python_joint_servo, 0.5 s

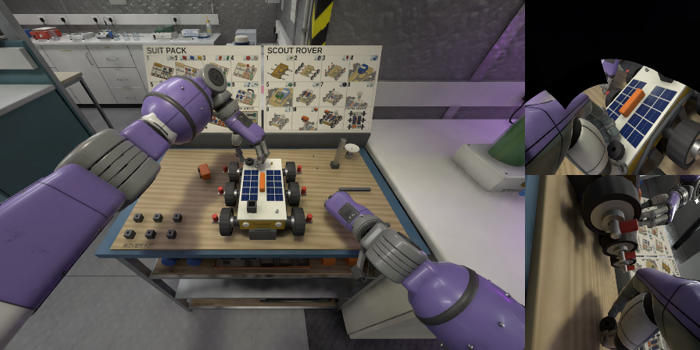R joints 23 47 -25 126 -7 -44 5, 494 -222 868, 63 -36 -69, 67 69 26, 10, tips 15 29 124, 16 63 125, 7 43 69, -10 40 60. L joints 99 9 -51 40 88 -96 -84, 594 38 960, 1 0 -100, 35 94 1, 35, tips 15 -22 125, 23 -72 125, 7 -72 126, -10 -40 66. Torso joints 436. Base. Head 0 45. Camera 166 0 1322, 71 0 -70, 0 -100 0
right.servo_j([0.393, 0.823, -0.444, 2.192, -0.130, -0.763, 0.093])
right.gripper.move(0.010)
right.move_thumb(0.015, 0.029, 0.124)
right.move_index(0.016, 0.063, 0.125)
right.move_middle(0.007, 0.043, 0.069)
right.move_ring(-0.010, 0.040, 0.060)
left.servo_j([1.732, 0.153, -0.892, 0.691, 1.542, -1.668, -1.462])
left.gripper.move(0.035)
left.move_thumb(0.015, -0.022, 0.125)
left.move_index(0.023, -0.072, 0.125)
left.move_middle(0.007, -0.072, 0.126)
left.move_ring(-0.010, -0.040, 0.066)
torso.move(0.436)
base.move(0.000, 0.000, 0.000)
head.move(0.001, 0.780)

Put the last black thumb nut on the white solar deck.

right.servo_j([0.478, 0.893, -0.441, 2.228, 0.109, -0.834, 0.103])
right.gripper.move(0.000)
right.move_thumb(0.016, 0.037, 0.122)
right.move_index(0.017, 0.055, 0.123)
right.move_middle(0.007, 0.045, 0.064)
right.move_ring(-0.010, 0.042, 0.056)
